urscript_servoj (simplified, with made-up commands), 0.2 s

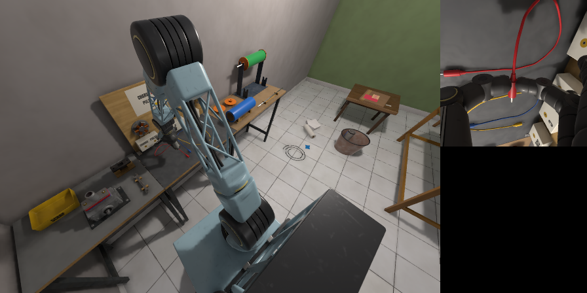R joints -3 31 -2 117 -13 13 0, 728 -4 98, 33 -6 -94, 92 24 31, 4, tips 0 -15 158, 30 98 176, 0 12 159, -30 95 177. Torso joints 531. Base. Camera 1 154 830, 52 -41 -75, -62 -78 0
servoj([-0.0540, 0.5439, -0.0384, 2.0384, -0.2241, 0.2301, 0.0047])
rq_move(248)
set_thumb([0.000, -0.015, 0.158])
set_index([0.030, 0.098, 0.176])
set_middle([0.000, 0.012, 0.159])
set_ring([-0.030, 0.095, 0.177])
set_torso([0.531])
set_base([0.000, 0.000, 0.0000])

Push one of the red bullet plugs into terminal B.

servoj([0.0949, 0.5506, 0.0802, 2.0394, -0.1292, 0.1851, -0.2613])
rq_move(255)
set_thumb([0.000, 0.002, 0.148])
set_middle([0.000, -0.018, 0.135])
set_base([0.000, 0.000, -0.0001])
